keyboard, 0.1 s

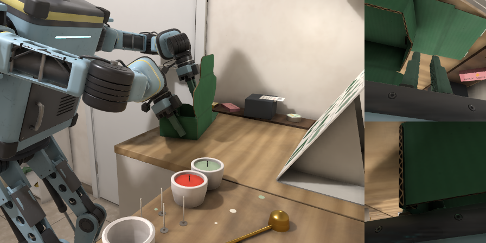R 5 308 870, 54 82 -20, 34 1 94, 9. L 57 235 1098, 34 93 -12, 33 0 94, 18. Base. Camera 1185, 0 30 95, 100 -1 0

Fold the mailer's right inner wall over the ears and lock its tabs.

R> a1 x2 L> d3 w24 i1 j2 x17
